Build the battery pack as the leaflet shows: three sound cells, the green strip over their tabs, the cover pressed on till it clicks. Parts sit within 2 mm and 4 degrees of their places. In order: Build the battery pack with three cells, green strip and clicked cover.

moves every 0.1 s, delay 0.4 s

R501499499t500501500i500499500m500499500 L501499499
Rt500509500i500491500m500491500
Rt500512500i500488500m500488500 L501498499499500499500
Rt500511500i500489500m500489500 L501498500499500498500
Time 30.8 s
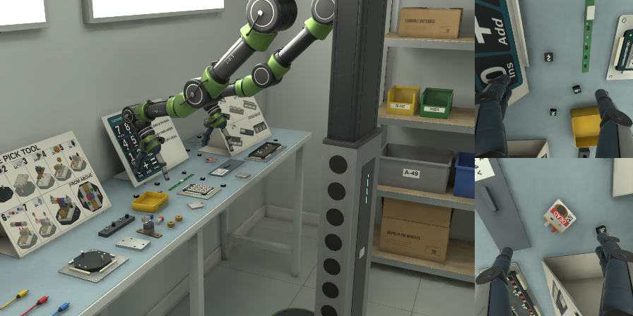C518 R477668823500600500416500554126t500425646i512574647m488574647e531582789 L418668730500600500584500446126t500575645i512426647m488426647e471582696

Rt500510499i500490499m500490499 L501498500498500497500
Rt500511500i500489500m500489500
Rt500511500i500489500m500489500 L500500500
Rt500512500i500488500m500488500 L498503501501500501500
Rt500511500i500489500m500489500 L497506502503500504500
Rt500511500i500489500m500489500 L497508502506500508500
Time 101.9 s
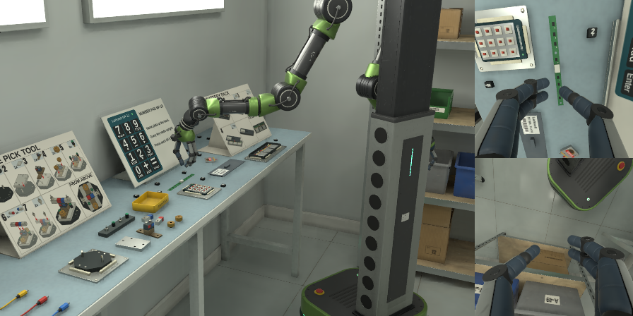C518 R719700846501600500401501511043t500470645i512529647m488529647e642597808 L447665752500600494415503553015t500516645i512485647m488484647e547598762

L501504498500498500500
hold
hold
hold
hold
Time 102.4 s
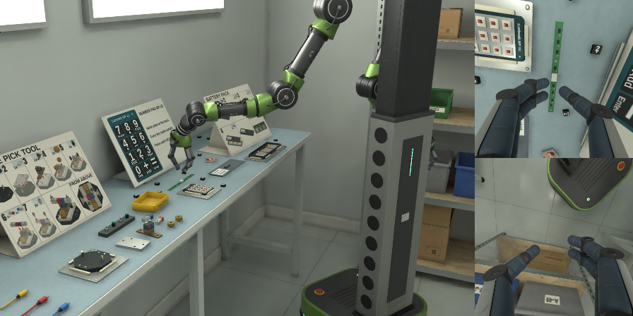C518 R719700846501600500401501511043t500470645i512529647m488529647e642597808 L444668749500600500408500539015t500516645i512485647m488484647e544597759

hold
L501498500
hold
hold
hold
L502498500
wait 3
L501503500
L501507500501500500500
L500514499
L500519499501501500500
L500521499
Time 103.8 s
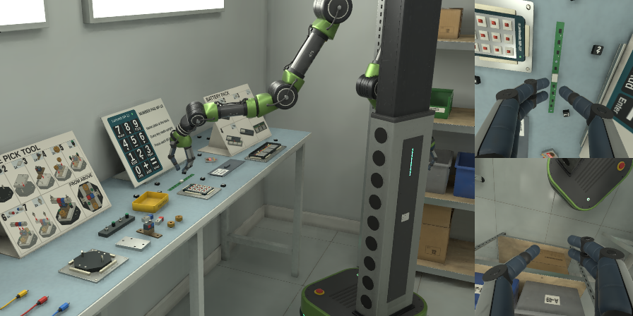C518 R719700846501600500401501511043t500470645i512529647m488529647e642597808 L444668749500600499408500538015t500516645i512485647m488484647e544597760

L501520499
L502515499
L501509499500500501500
hold
hold
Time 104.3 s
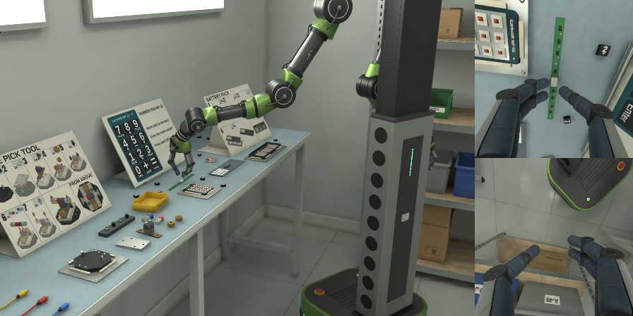C518 R719700846501600500401501511043t500470645i512529647m488529647e642597808 L444674749500600500408500539015t500516645i512485647m488484647e542595759

hold
Lt500496500i500504500m500504500
Lt500495500i500505500m500505500
Lt500495500i500505500m500505500
Lt500495500i500506500m500505500
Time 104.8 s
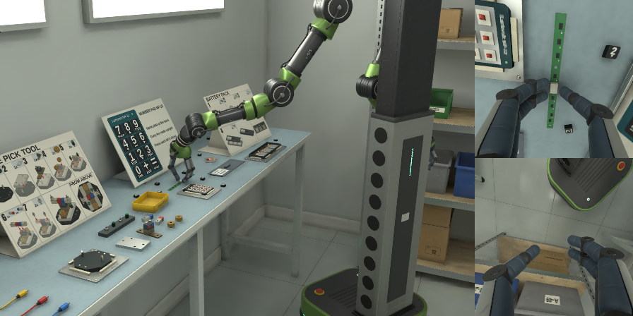C518 R719700846501600500401501511043t500470645i512529647m488529647e642597808 L444679748500600500408500539015t500516645i512485647m488484647e540594758

Lt500495500i500506500m500505500
Lt500499499i500501499m500501499
Lt500496498i500504498m500504498
Lt500495498
Lt500495498i500504499m500504499
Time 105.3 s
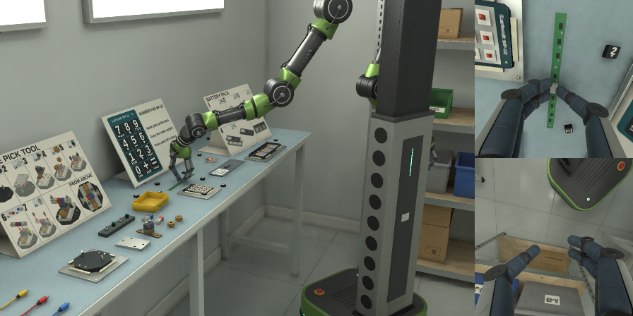C518 R719700846501600500401501511043t500470645i512529647m488529647e642597808 L444679749500600500408500539004t500511646i512490647m488490647e540594758

Lt500496498i500504498
Lt500496498i500504498m500504498
Lt500495498i500505498m500504498
Lt500494498m500505498
Lt500493497i500506498
Lm500506498
Li500507497
L502498500
L501495501
L501489501
L500481500
L502475500
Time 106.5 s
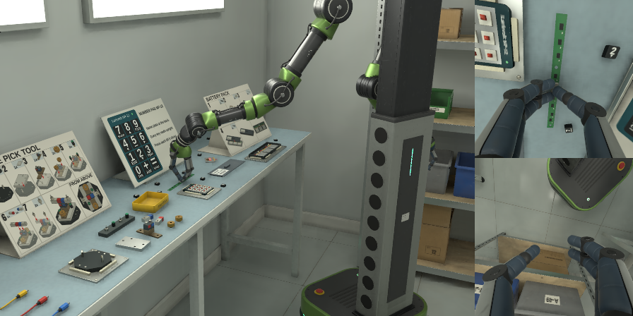C518 R720700846501600500401501511043t500470645i512529647m488529647e642597808 L444679748500600500408500539000t500507644i512493646m488493646e540594758

L506471501
L513470502500499500500
L523472504500497500500
L534477506500496500500
L546484509500494500500
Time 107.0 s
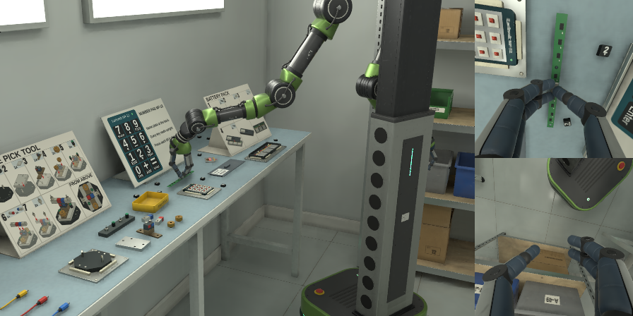C518 R719700846501600500401501511043t500470645i512529647m488529647e642597808 L444674749500600500408500539000t500507644i512493646m488493646e542595759

L557490511500493499500
L564494513500492499500
L568495514500492499500
L568495514500492500500
L566493513500492500500
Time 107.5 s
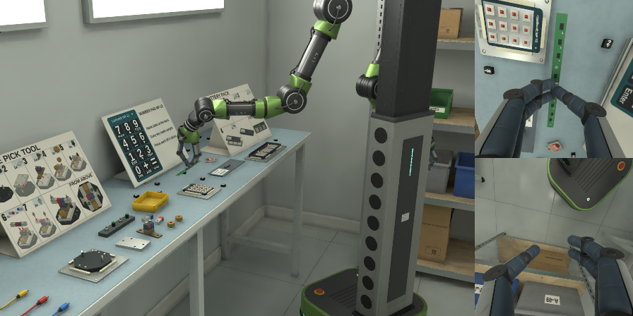C518 R719700846501600500401501511043t500470645i512529647m488529647e642597808 L454664751499600500406499535000t500507644i512493646m488493646e555602762

L559492511500492500500
L550491510500494499500
L538493507500495499500
L526495505
L516497503500498500500
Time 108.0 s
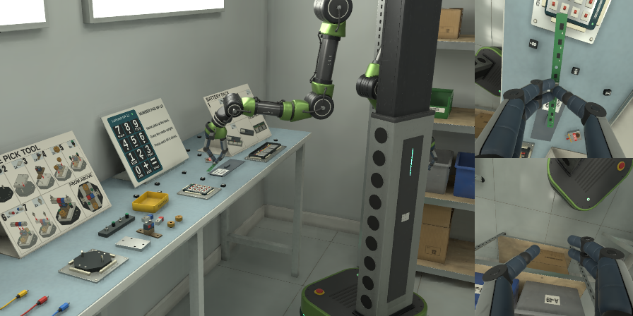C518 R720700846501600500401501511043t500470645i512529647m488529647e642597808 L481661756499600500403499524000t500507644i512493646m488493646e583609768

hold
hold
L501499500
L501499500500500499500
hold
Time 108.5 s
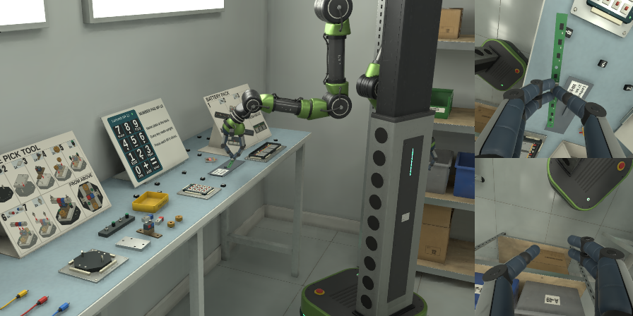C518 R720700846501600500401501511043t500470645i512529647m488529647e642597808 L497658760499600500401500517000t500507644i512493646m488493646e599608770

hold
hold
B503494496
B509483488
B516471479
B522460471
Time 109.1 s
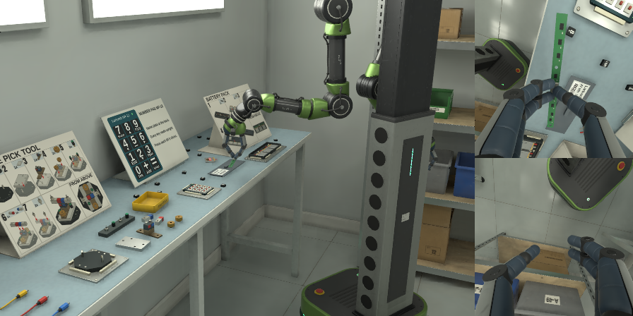C518 R720700846501600500401501511043t500470645i512529647m488529647e642597808 L497658760500600500401500517000t500507644i512493646m488493646e599608770

L503497506499500501500 B526451465
L502499505 B528445461
B530442459
B530443459
B528446461
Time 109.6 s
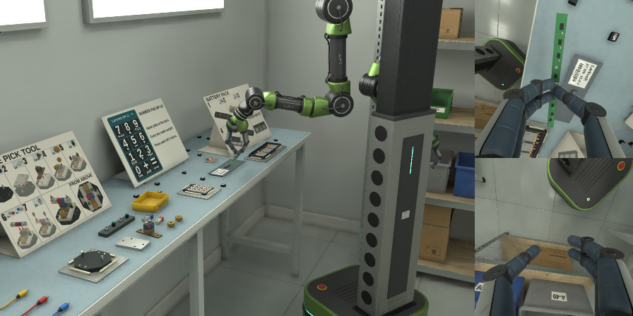C518 R726700850501600501401501516043t500470645i512529647m488529647e649598819 L500659773500600501402500521000t500507644i512493646m488493646e605608784

B524452465
B521460471
B516471479
B509482487
L497501496
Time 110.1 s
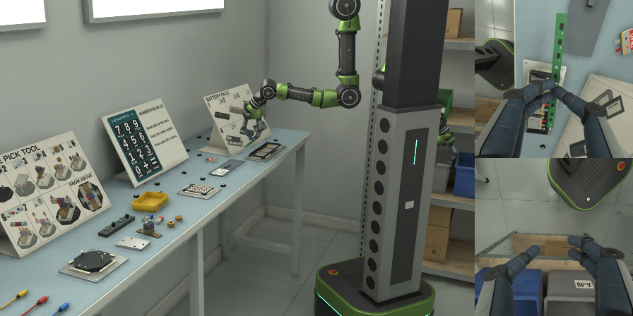C518 R753700869500600500405500531043t500470645i512529647m488529647e670597847 L518658829500600500407500536000t500507644i512493646m488493646e621608818

hold
hold
hold
L502499502
hold
